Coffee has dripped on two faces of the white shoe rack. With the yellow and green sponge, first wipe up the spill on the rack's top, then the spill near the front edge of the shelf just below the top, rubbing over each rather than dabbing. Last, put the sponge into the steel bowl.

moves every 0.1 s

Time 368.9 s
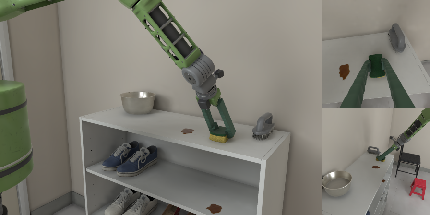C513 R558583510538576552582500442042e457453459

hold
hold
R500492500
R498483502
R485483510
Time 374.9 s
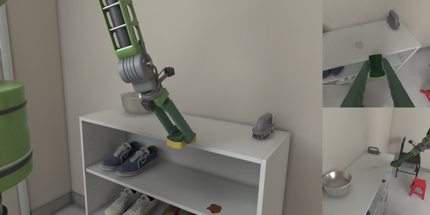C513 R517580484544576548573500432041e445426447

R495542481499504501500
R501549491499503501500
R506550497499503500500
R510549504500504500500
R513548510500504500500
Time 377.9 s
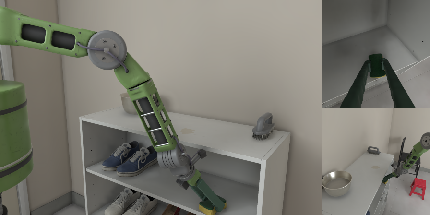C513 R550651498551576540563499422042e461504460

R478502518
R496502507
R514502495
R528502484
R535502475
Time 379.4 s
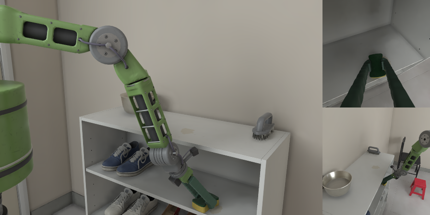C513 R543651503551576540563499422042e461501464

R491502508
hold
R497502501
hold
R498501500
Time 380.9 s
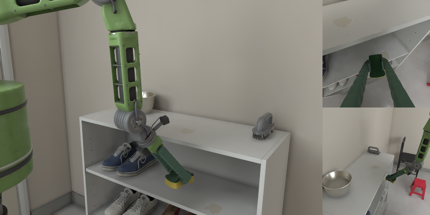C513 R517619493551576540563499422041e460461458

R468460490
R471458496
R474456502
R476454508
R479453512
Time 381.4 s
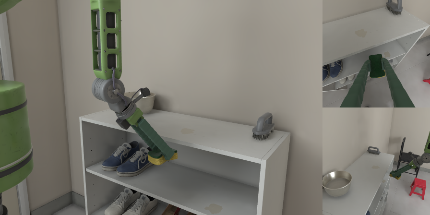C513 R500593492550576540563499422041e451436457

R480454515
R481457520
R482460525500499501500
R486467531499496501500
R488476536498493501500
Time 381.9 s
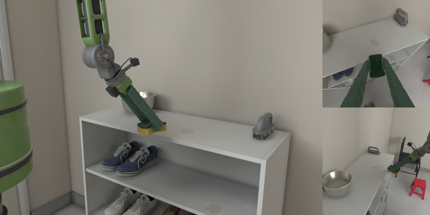C513 R491572505548578541566499425041e434414466

R489482542497492502500
R490485547496492502500
R491486549495493501500
R491487549496493501500
R491486550497494500500
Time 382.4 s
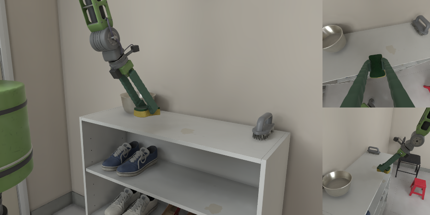C513 R485564532541582540575494434041e420407480

R491486549497495500500
R491487550497495500500
R491487549497496500500
R491487549497497501500
R491487549498498501500
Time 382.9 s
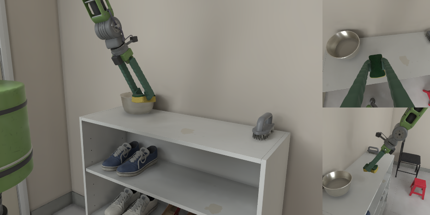C513 R480556559538585537580491440041e410405492

R491490548498499502500
R490493547499499503500
R489495549500498503500
R489496551501497502500
R489498552501498502500
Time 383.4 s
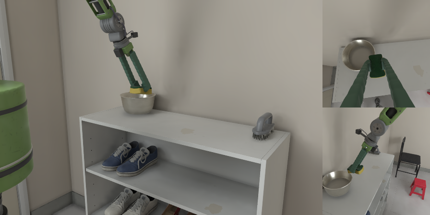C513 R475552586533588536582493443041e406410504

R489500551501498503500
R490502550502498504500
R491502547502499504500
R493501537502500503500
R494501526502500502500
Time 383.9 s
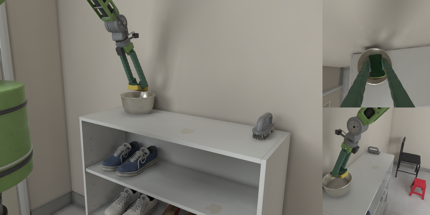C513 R471553610526589537582499443041e405420516

R498500512
R500500504
hold
hold
hold
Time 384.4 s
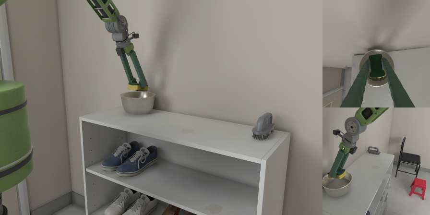C513 R470553612526589538583500444041e405422517

hold
R500509500
R500519501
R501531502
R501537503
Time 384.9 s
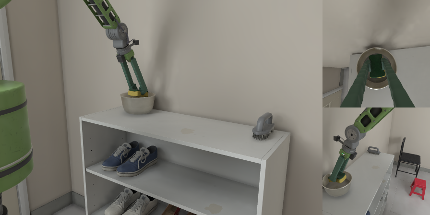C513 R471561613526589538583500444041e407426520

R500535501
R500528501
R500523501
R500519500
R500510500
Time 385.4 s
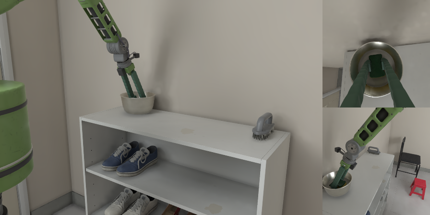C513 R471577613526589538583500444041e410436525

hold
hold
R500501500
hold
hold
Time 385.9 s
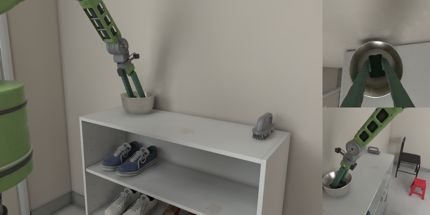C513 R471577613526589538583500444041e410436525

R500500500500500501533
hold
hold
hold
hold
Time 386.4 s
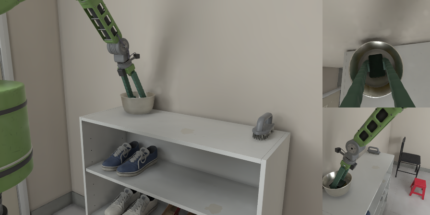C513 R471577613525589538583501444055e411436525

hold
hold
hold
R500499500
R499492499
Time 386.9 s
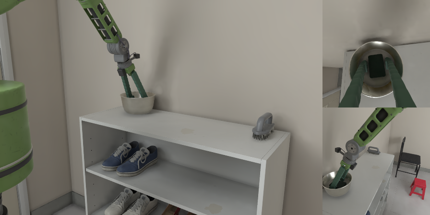C513 R471577613525589538583501444074e411436525

R499483498
R498471497
R497462496499500500511
R494458492
R492457489500500500528
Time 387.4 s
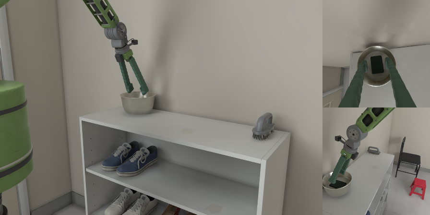C513 R468558610526589538583500444076e406425519

R490459485
R489463483499500500532
R491472486
R493481491
R497490495
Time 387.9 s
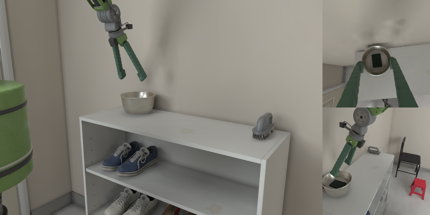C513 R464542603526589538583500444110e400410509

hold
hold
hold
hold
hold
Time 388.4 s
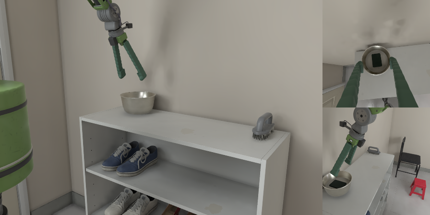C513 R464542603526589537583500444110e399410509

hold
hold
hold
hold
hold
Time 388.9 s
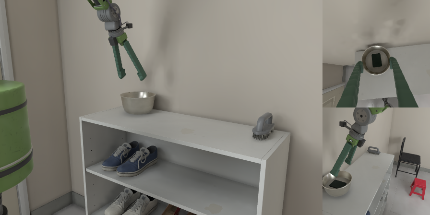C513 R464542603526589537583500444110e399410509

hold
hold
hold
hold
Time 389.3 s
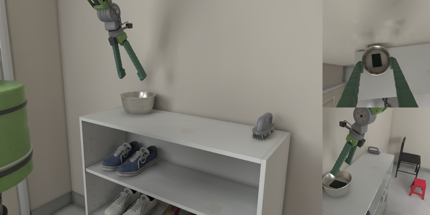C513 R464542603526589537583500444110e399410509

hold
hold
hold
hold
hold
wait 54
done
